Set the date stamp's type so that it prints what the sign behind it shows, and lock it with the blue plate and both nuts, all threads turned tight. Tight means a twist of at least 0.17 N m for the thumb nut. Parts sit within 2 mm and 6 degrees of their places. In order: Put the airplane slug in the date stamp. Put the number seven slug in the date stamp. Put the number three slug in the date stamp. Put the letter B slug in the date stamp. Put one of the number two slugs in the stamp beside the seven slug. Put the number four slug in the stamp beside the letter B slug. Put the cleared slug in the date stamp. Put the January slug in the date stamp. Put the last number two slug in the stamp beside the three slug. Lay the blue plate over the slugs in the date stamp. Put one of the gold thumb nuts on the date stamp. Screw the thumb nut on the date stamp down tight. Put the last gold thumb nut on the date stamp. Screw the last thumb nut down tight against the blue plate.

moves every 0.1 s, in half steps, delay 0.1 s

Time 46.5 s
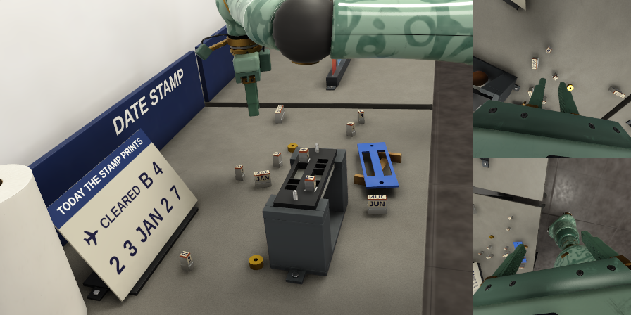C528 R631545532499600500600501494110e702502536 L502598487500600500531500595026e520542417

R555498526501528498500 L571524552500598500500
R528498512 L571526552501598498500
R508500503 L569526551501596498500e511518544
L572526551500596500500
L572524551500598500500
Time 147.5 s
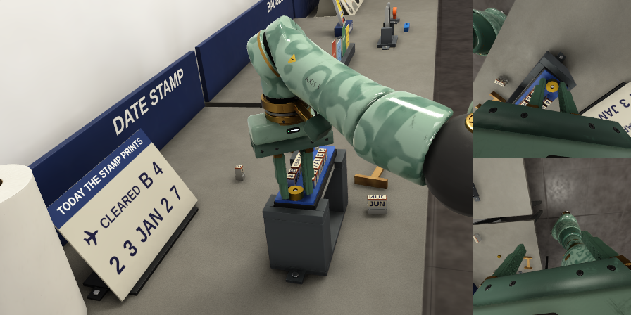C528 R638545535500600500598500481110e709504536 L511598405500600501401500485026e549557345

L501450508500494500510e486484510
L501448530500474500500e470474523
L501456557500452500500
L502486587498428499500
L505514608498410499500
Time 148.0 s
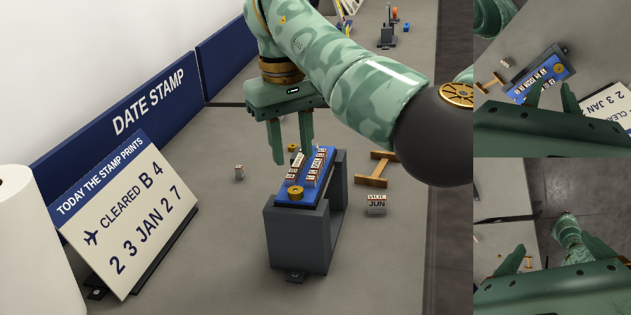C528 R638545535500600500598500481110e709504536 L511587417500600501412500453036e540550353

L507528619500402500500
L507530619500402503500
L507532619500400503500
L507534619502400501500
L506542617502402501500e461496607
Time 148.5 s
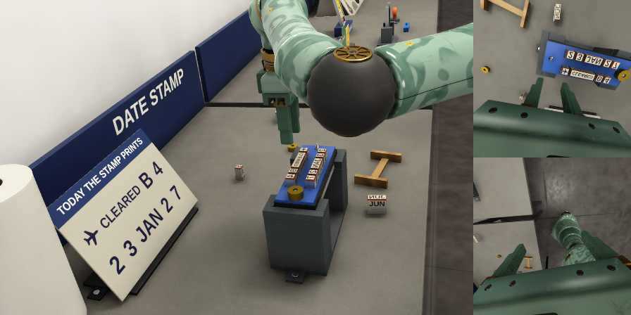C528 R638545535500600500598500481110e709504536 L513596450500600500484500401036e524548378

L506550614499404502500
L505552611500408503500
L506558609502408501500
L503560610502408501500
L503562607500410503500
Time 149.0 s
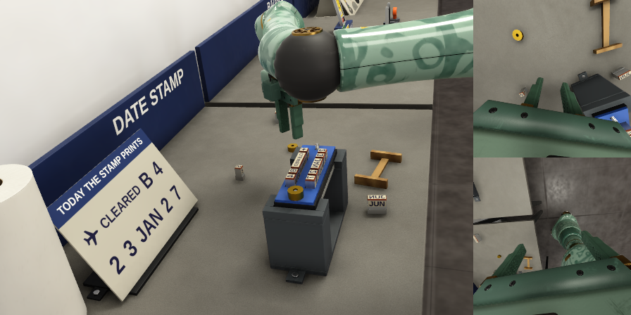C528 R638545535500600500598500481110e709504536 L514611480501600499565499424036e519550409

L503560607502410504500
L504558603502414504500
L503548580503432502500
L499536553503456502500
L497520525502478501500
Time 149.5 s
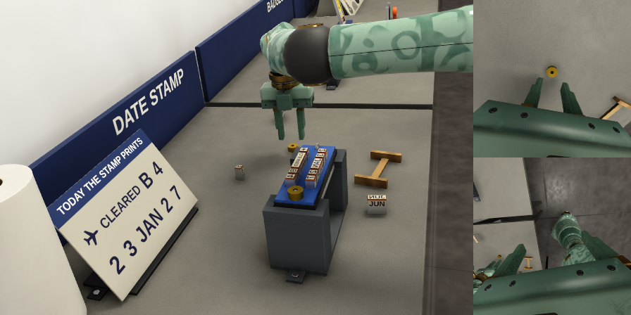C528 R638545535500600500598500481110e709504536 L516625505501600500599499483036e524555433

L498510506502492501500
hold
L498502499
hold
hold
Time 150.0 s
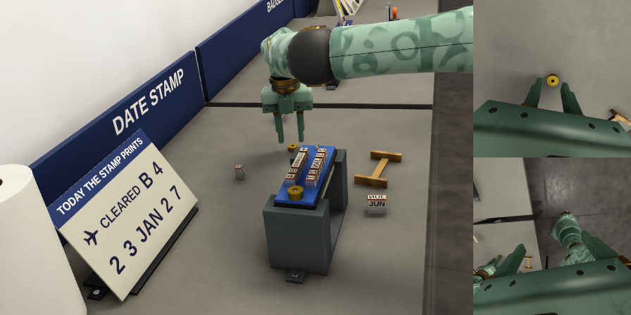C528 R638545535500600500598500481110e709504536 L515626505500600500599500485036e525556434

hold
L500510500
L502520501
L502520501
L502514501
L501508498
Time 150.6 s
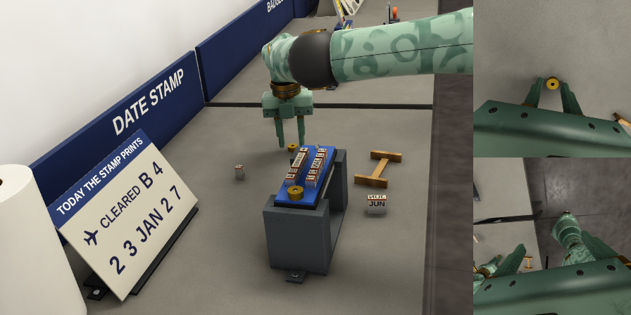C528 R638545535500600500598500481110e709504536 L515630505500600500599500485036e525559435

L501504498500500500477
hold
hold
hold
L500496497502498501500
L500480486499488502500
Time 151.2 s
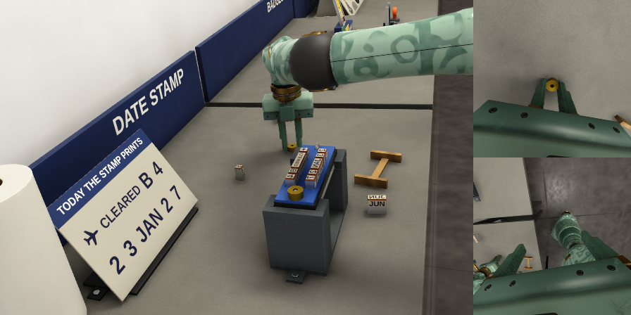C528 R638545535500600500598500481110e709504536 L515631505500600500599500485022e525559435

L502462470500472500500
L505444440500446500500e476454437
L509436411500420500500e473442413
L511432398498406499500
L510432395500402497500
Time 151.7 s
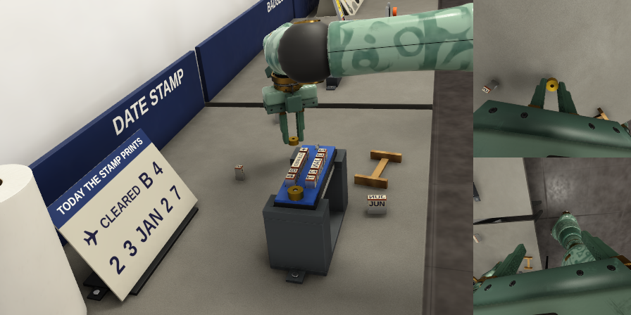C528 R638545535500600500598500481110e709504536 L517618490499600501595501532022e520547416

L510432395500400497500
L509432394497400498500
L510432392497400498500
L510434395498402499500
L509438396498404499500
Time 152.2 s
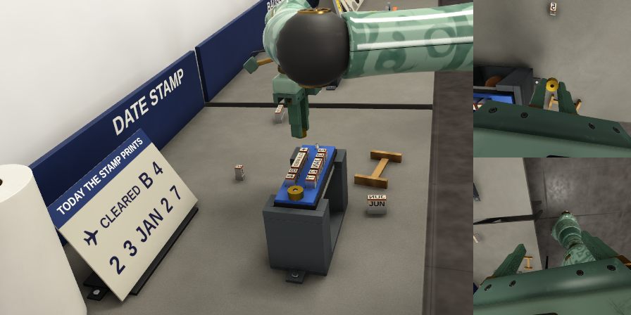C528 R638545535500600500598500481110e709504536 L519598459499600501522499598022e522541386

L510448402497408498500
L507470424498428499500
L505490447498450499500
L502502472498474499500
L500506493
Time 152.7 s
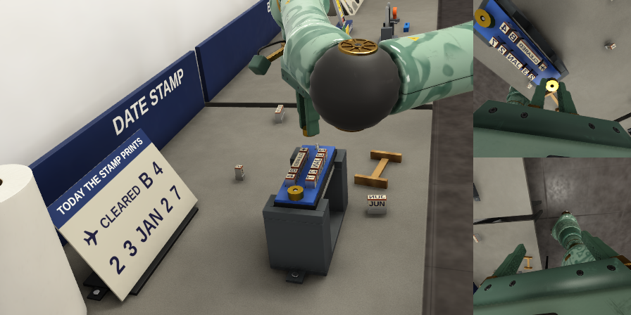C528 R638545535500600500598500481110e709504536 L521592442500600501466499594022e528547369

L500506500
L500504500
hold
hold
hold
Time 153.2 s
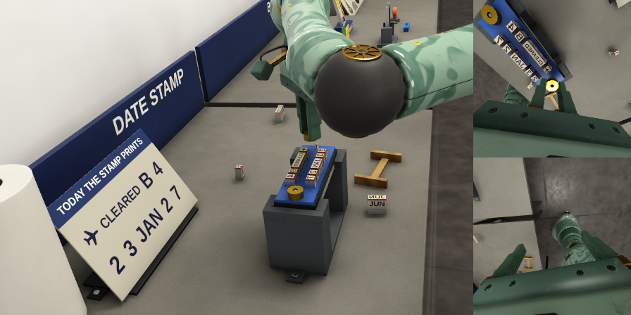C528 R638545535500600500598500481110e709504536 L521593441500600500465500594022e528547369

L507502500
L513504502499500502500
L513504502
L509506501
L504508501
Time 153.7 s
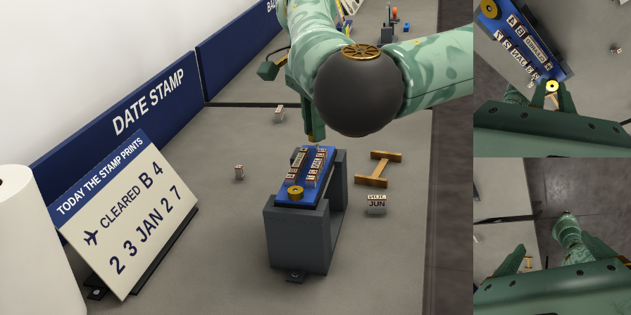C528 R638545535500600500598500481110e709504536 L523594442499600500465500594022e528547370

L503508500
L501508498
L501508498
L500506500
L500506500
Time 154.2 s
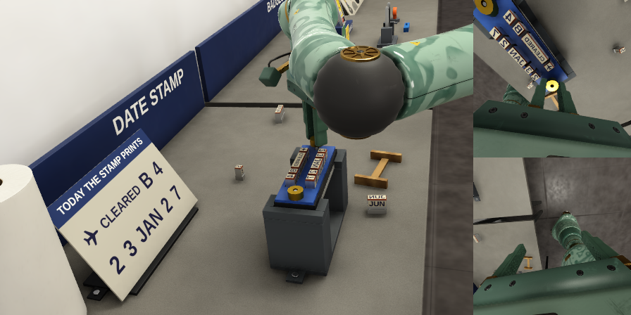C528 R638545535500600500598500481110e709504536 L523597442499600500466500594022e528548370

L501506498
L501506498
L501506498
L500504500
L501504498498500499500
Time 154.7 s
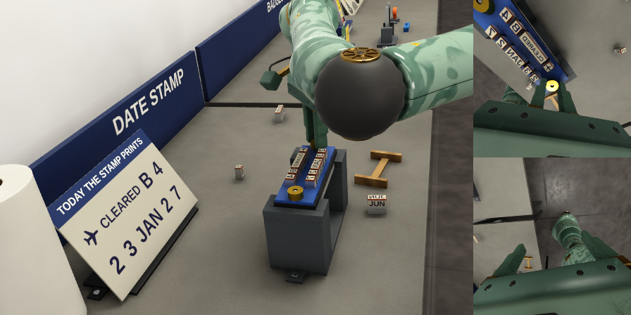C528 R638545535500600500598500481110e709504536 L523598442499600500465500594022e528548370

hold
hold
L501504498498530499500
L504504498498564499500
L504504498498590499500
L504504498498606499500
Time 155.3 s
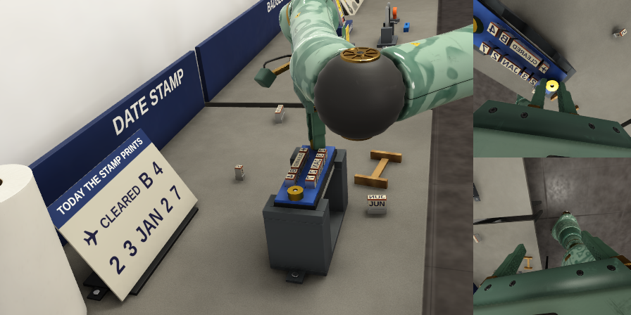C528 R638545535500600500598500481110e709504536 L523598442499600500515500599022e528548369

L504504498498614499500
L504504498498614499500
L504504498498616499500
L504504498498616499500
L504504498498614499500
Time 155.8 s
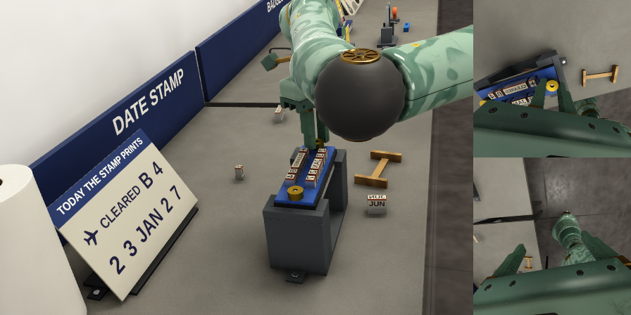C528 R638545535500600500598500481110e709504536 L523598442499600501594500535022e528548369

L504504498498614499500
L504504498498614499500
L504504498498616499500
L502504497498616499500
L501504498497614500500
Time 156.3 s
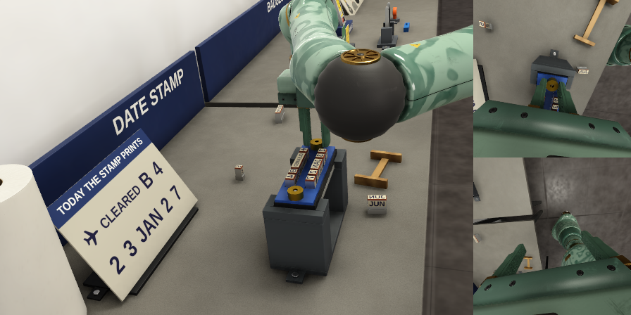C528 R638545535500600500598500481110e709504536 L523598442500600501582501443022e528548369

L501504498497614500500
L501504498498614499500
L503504500498614499500
L503504500498614499500
L503504500498616499500
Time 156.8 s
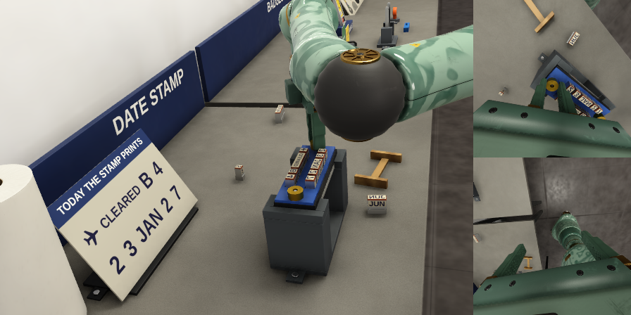C528 R638545535500600500598500481110e709504536 L524598442499600500480500402022e528548369

L503504500498616499500
L503504500498614499500
L503504500498614499500
L503504500498614499500
L503504500498614499500
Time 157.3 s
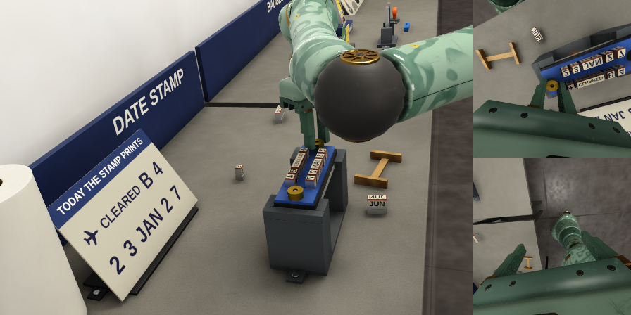C528 R638545535500600500598500481110e709504536 L524598442499600501409500460022e528548369

L503504500498598499500
L503504500498578499500
L503504500498546499500
L503504500498518499500
hold
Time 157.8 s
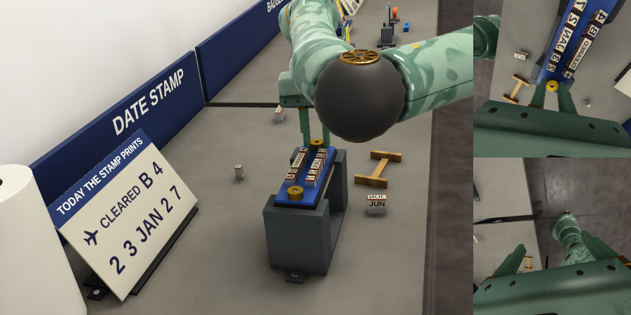C528 R638545535500600500598500481110e709504536 L524598442500600500401499516022e528548369

hold
L503504500498500499513
hold
hold
hold
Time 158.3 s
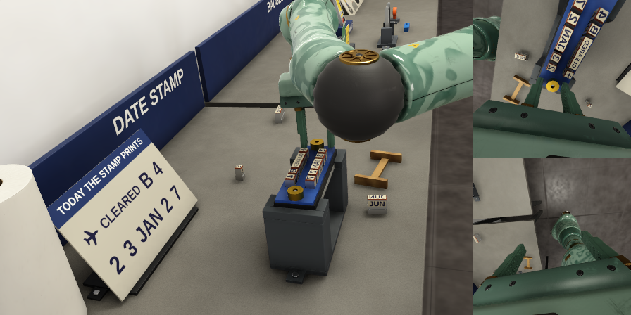C528 R638545535500600500598500481110e709504536 L524599442500600500401500516035e528548370

hold
L501492498
L501486498500494500500
L501488498500468500500
L501492498499436502500
L500496500499410502500
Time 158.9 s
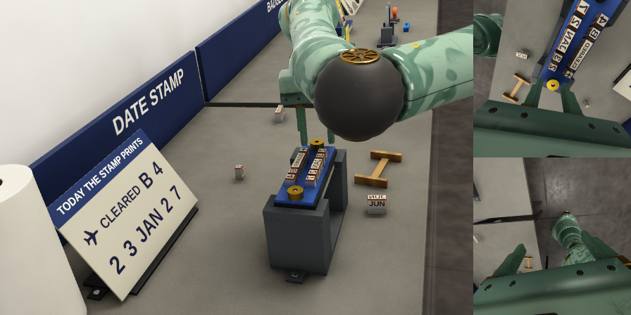C528 R638545535500600500598500481110e709504536 L524597442500600500400500492035e528548370

L502500501502392501500
L502500501502384501500
L501500498499382502500
L500500500499382502500
L500500500500382500500
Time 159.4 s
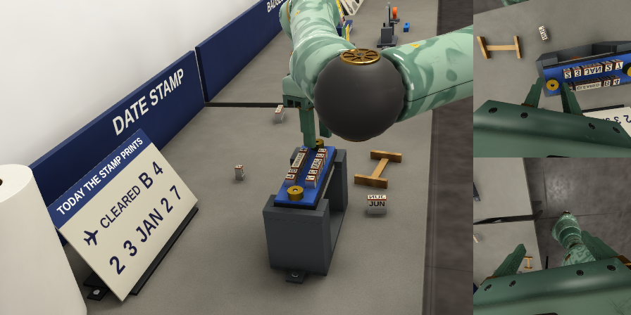C528 R638545535500600500598500481110e709504536 L524597442500600500449499414035e528548370

L500498500500382500500
L500498500499382502500
L502500501499384502500
L502500501500382500500
L500500500502382501500
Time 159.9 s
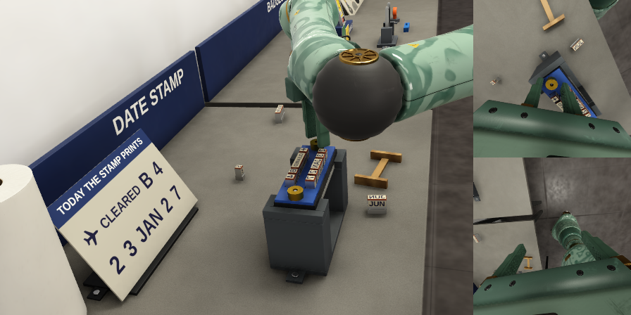C528 R638545535500600500598500481110e709504536 L524597442500600500553500415035e528548370

L500498500499386502500
L501498498499400502500
L500500500500420500500
L500500500500452500500
hold
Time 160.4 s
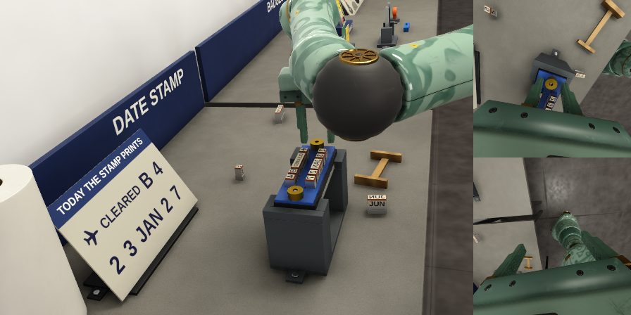C528 R638545535500600500598500481110e709504536 L524597442500600500599500489035e528548370

hold
hold
L501504498
L501508498
L501510498
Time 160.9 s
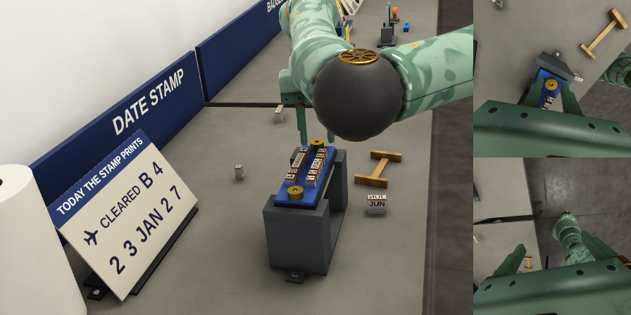C528 R638545535500600500598500481110e709504536 L524597442500600500600500492035e528548370

L501510498500500500478
hold
hold
hold
L504500501501506498500
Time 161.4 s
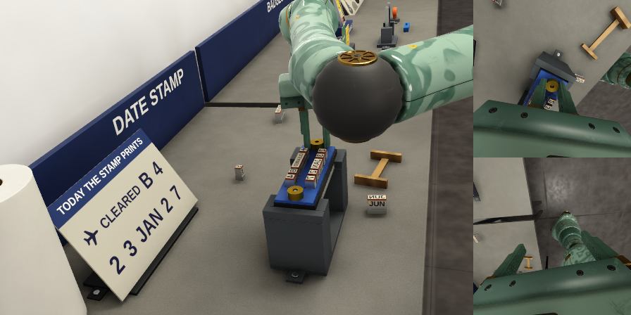C528 R638545535500600500598500481110e709504536 L524599442499600499600501492022e528549370

L504500501501532498500
L504502501501564498500
L506502499501592498500
L506502499500610497500
L506502499500618497500
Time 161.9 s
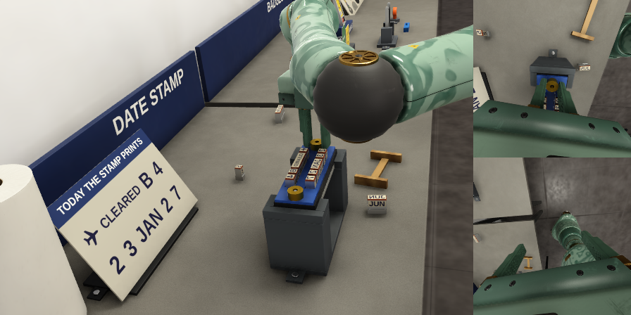C528 R638545535500600500598500481110e709504536 L523599442499600500575501434022e528549370

L506502499500620497500
L506502499500618497500
L506502499498618496500
L506502499498618496500
L506502499497620498500
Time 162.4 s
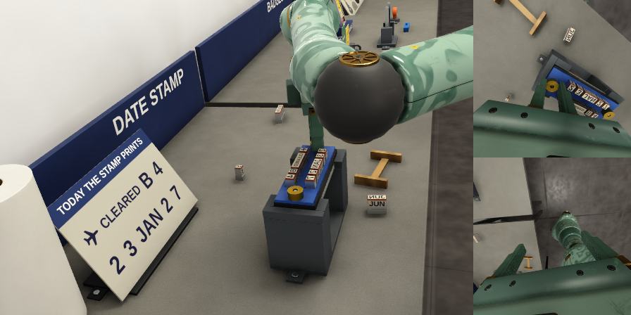C528 R638545535500600500598500481110e709504536 L523599442499600501476500403022e528549369

L504502498497620498500
L504502498497618498500
L504502498498618499500
L504502498498616499500
L504502498498604499500
